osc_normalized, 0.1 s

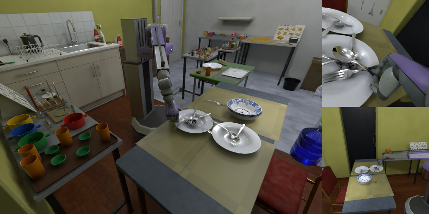R 537 -667 30, 11 14 -98, 58 -81 -5, 0, tips 18 37 104, 19 56 103, 7 34 81, -8 30 73, -17 31 65. Base. Camera 815 -1380 609, -40 75 -53, 89 46 -3

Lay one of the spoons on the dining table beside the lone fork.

[0.000, 0.000, 0.070, 0.000, 0.000, 0.000, 1.00, 0.000, 0.000, 0.000, 0.000, 0.000, 0.000, 0.000, 0.000, 0.000, 0.000, 0.000, 0.000, 0.000, 0.000, 0.000, 0.000, 0.000, 0.000]
